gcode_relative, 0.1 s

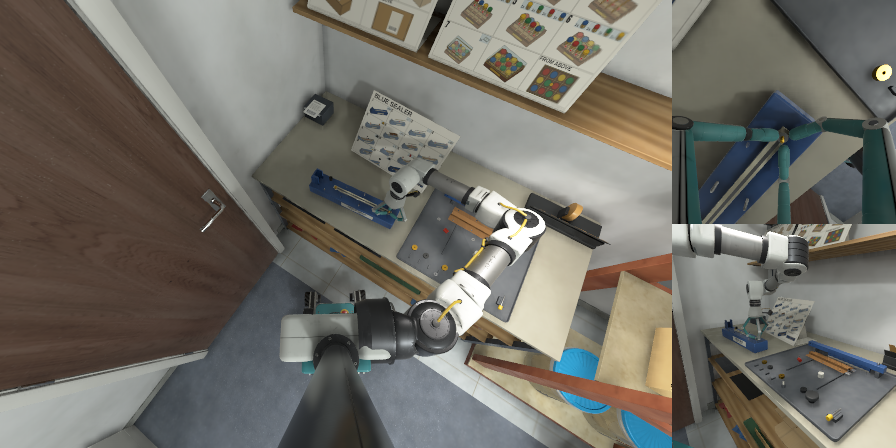R 489 -249 49, 0 0 -100, -93 36 0, 16, tips 0 -14 167, 13 7 168, -13 7 168. Base. Camera 45 -11 1102, 36 0 -93, -3 -100 0

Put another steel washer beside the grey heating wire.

G91 G1 X-0.1 Y0.0 Z5.6 A0.0 B0.0 C0.0 S17.2
